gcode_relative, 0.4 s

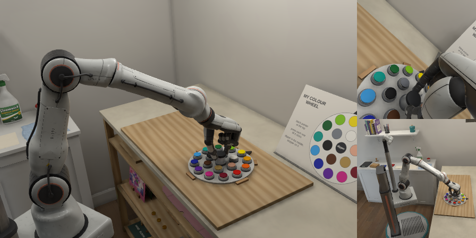R 587 -292 71, 0 -1 -100, 96 -28 1, 18, tips 21 39 176, 21 94 178, 9 64 89, -14 61 80, -31 60 72. Base. Camera -442 -905 805, 71 55 -44, 58 -81 -7

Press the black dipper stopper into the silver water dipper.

G91 G1 X1.1 Y0.0 Z9.1 A0.0 B0.0 C0.0 S22.8
M100 (thumb) -1.2 -8.1 1.2
M100 (index) -1.2 8.6 1.5
